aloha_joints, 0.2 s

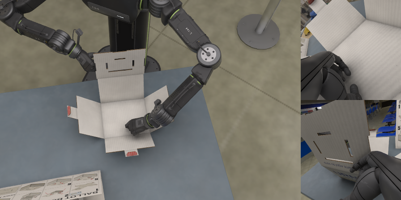R joints 62 40 -74 127 79 -38 59, 341 72 167, -53 63 -57, 77 64 0, 47, tips 13 -4 104, 12 74 107, 5 37 62, -8 34 55, -18 33 50. L joints 84 64 -110 90 124 -41 -59, 499 285 -1, -4 -3 -100, -44 90 0, 11, tips 15 -23 90, 15 -56 91, 6 -36 61, -8 -34 54, -18 -33 49. Torso joints 664. Base. Camera 1065 474 1489, -43 -11 -90, -36 93 6
[1.469, 1.123, -1.911, 1.572, 2.164, -0.724, -1.034, 0.14, 0.015, -0.023, 0.090, 0.015, -0.056, 0.091, 0.006, -0.036, 0.061, -0.008, -0.034, 0.054, -0.018, -0.033, 0.049, 1.085, 0.704, -1.283, 2.224, 1.378, -0.671, 1.037, 0.58, 0.013, -0.004, 0.104, 0.012, 0.074, 0.107, 0.005, 0.037, 0.062, -0.008, 0.034, 0.055, -0.018, 0.033, 0.050, 0.664, 0.000, 0.000, 0.000]

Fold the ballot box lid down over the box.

[1.465, 1.123, -1.913, 1.571, 2.164, -0.721, -1.037, 0.15, 0.014, -0.022, 0.091, 0.014, -0.057, 0.092, 0.006, -0.036, 0.061, -0.008, -0.034, 0.054, -0.017, -0.033, 0.049, 0.978, 0.824, -1.284, 2.290, 1.494, -0.606, 1.041, 0.59, 0.013, -0.005, 0.105, 0.008, 0.075, 0.106, 0.005, 0.037, 0.061, -0.008, 0.034, 0.055, -0.018, 0.033, 0.050, 0.664, 0.000, 0.000, 0.000]
